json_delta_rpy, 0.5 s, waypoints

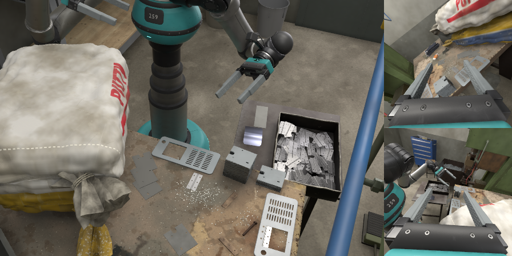R 279 1 369, -11 94 -31, 99 14 7, 80. L 279 323 197, 89 -35 -28, -44 -80 -41, 80. Camera 1037 506 859, -65 -25 -71, -38 93 2

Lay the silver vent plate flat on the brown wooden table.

{"right": {"position": {"x": 0.0, "y": -0.2, "z": 0.0}}, "left": {"position": {"x": 35.3, "y": -58.7, "z": -40.3}, "rotation": {"roll": 24.1, "pitch": 6.8, "yaw": -21.9}}}
